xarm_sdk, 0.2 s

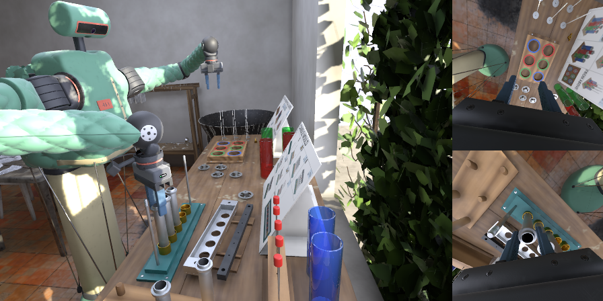R 582 -432 159, 0 0 -100, -86 50 0, 34. L 465 432 373, 0 0 -100, 99 17 0, 46. Camera 946 -962 510, -28 90 -32, 96 27 -7
right.set_servo_cartesian([582.3, -432.0, 158.8, 180.0, -0.1, -120.3])
right.set_gripper_position(263)
left.set_servo_cartesian([464.9, 432.1, 372.7, -179.8, 0.0, 99.9])
left.set_gripper_position(359)

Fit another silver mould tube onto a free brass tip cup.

right.set_servo_cartesian([582.4, -431.9, 155.5, 180.0, 0.0, -120.3])
right.set_gripper_position(178)
left.set_servo_cartesian([464.7, 432.1, 372.8, -179.8, 0.1, 99.9])
